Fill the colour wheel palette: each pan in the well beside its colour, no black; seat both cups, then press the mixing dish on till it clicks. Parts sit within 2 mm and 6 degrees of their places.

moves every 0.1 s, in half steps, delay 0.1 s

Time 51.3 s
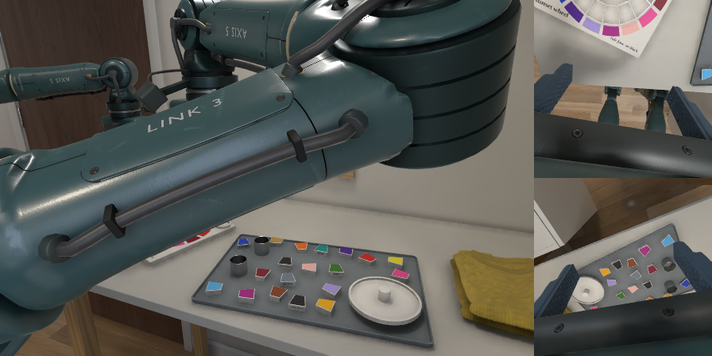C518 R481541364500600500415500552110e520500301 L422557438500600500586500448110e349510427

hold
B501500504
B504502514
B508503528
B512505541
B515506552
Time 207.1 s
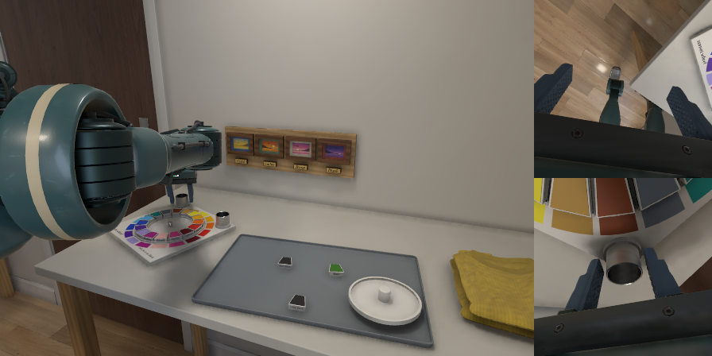C518 R429602508496595530401499489048e464539424 L345557459500600500600500504110e290510410

R500488500
R500472500
R502462498500500500492
R504460496
R516468484500506502500
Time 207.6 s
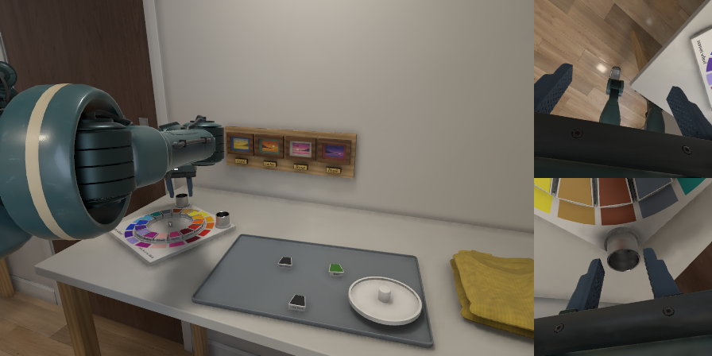C518 R429597507496595530401500489046e466537424 L345557459500600500600500504110e290510410

R533480465498512504494
R557488447498518504500
R574494428496522506500
R584500418496526506500
R588502414494528506500
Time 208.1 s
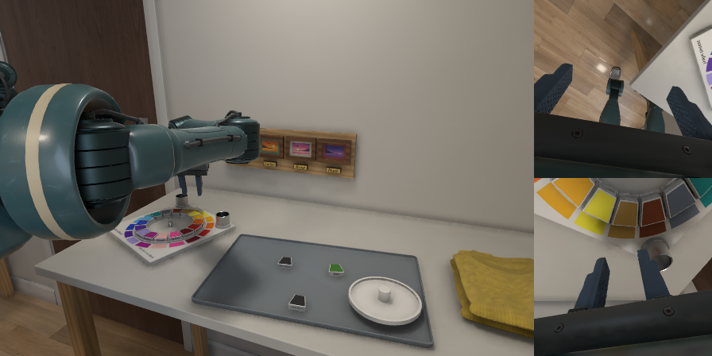C518 R441591496497596529400497502034e484534417 L345557459500600500600500504110e290510410

R588502414494528506500
R588502414494528506500
R588504414494528506500
R588504414494528506500
R588502414494528506500
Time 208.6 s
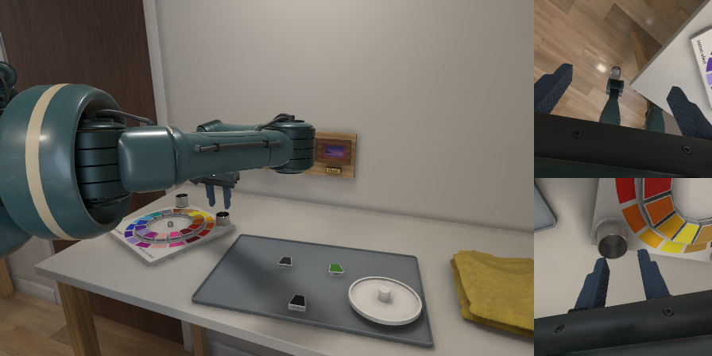C518 R465591473500596526404492528034e508533397 L345557459500600500600500504110e290510410

R588502414492528504500
R588502414492528504500
R588500414492528504500
R588500414492528504500
R586500416494528504500
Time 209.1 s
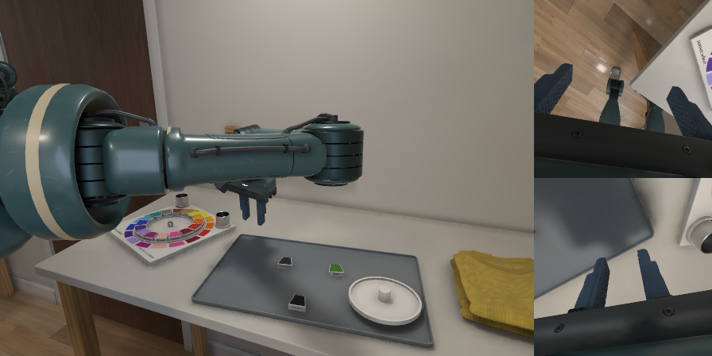C518 R489592450502598521416490553034e521529371 L345557459500600500600500504110e290510410

R586502416492526504500
R588502414492526504500
R590502414492528504500
R588502414490528504500e496484420
R586500416490528504500e492492428
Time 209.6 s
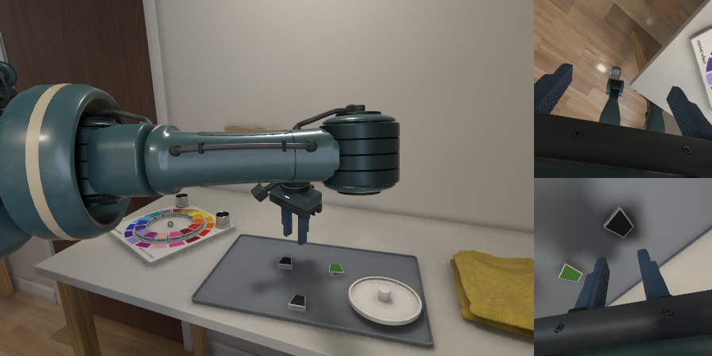C518 R516592424502599513435491575034e524523345 L345557459500600500600500504110e290510410

R586500416492528504500e488490436
R590502414490526502500
R590502412490526502500
R584502416490526502500
R578504422490524502500
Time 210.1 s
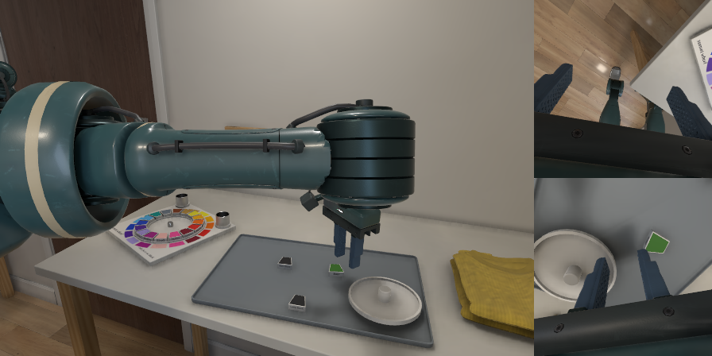C518 R540592400500600505456496590034e521519328 L345557459500600500600500504110e289510410

R565506438492520502500
R543506459494512500500
R521504477496506500500e498506494
hold
R502500498
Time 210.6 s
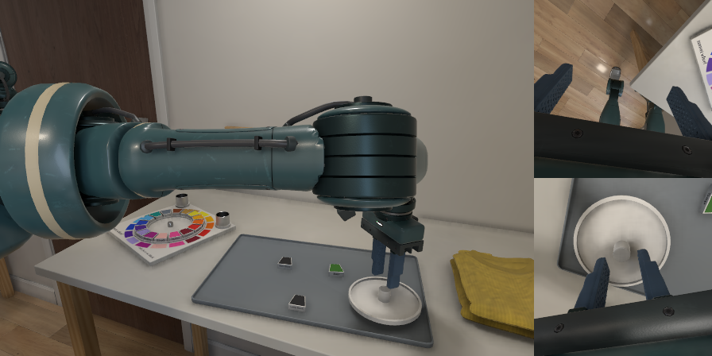C518 R552594388499600499468500595034e519518324 L345557459500600500600500504110e289510410

hold
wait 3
R498502502
hold
hold
hold
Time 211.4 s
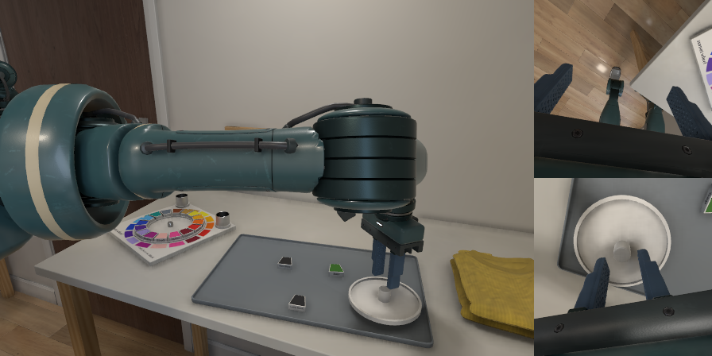C518 R552594388499600499468501595034e519518324 L345557459500600500600500504110e290510410

R502518498502502498500
R502536498
R502540498
R500534500
R500522500
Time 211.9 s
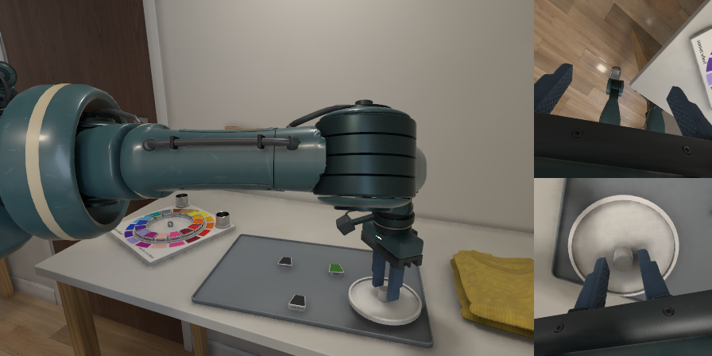C518 R552601388500600500469500595034e520519325 L345557459500600500600500504110e290510410

R500512500
hold
R500502500
R500500500500500500484
hold
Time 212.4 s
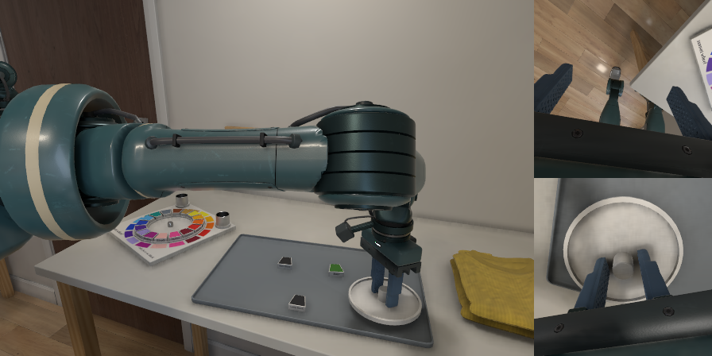C518 R552603388500600500469500595032e520519326 L345557459500600500600500504110e290510410

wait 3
R500500500500500500497
R500500500500500500497
R500500500500500500497
R500500500500500500497
R500496500500500500495
R500474500
R500452500
